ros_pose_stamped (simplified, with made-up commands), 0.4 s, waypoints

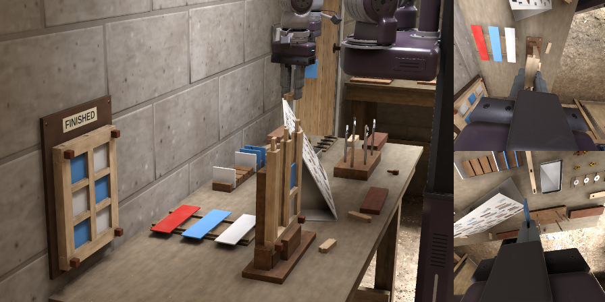R 329 -270 372, 0 1 -100, 0 -100 -1, 4. L 213 318 377, 1 -1 -100, -99 13 -1, 21. Base. Camera -257 1942 710, 35 -90 -27, -93 -37 1
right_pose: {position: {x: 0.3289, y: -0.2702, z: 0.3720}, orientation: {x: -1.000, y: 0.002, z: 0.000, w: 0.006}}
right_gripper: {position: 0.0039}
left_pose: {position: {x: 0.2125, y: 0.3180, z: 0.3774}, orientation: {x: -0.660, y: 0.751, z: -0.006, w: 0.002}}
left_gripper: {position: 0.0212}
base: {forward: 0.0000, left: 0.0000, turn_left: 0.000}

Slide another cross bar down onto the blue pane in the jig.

right_pose: {position: {x: 0.3272, y: -0.2728, z: 0.3718}, orientation: {x: -1.000, y: 0.002, z: 0.003, w: 0.002}}
right_gripper: {position: 0.0002}
left_pose: {position: {x: 0.1434, y: 0.3812, z: 0.3458}, orientation: {x: -0.711, y: 0.703, z: 0.001, w: -0.001}}
left_gripper: {position: 0.0162}
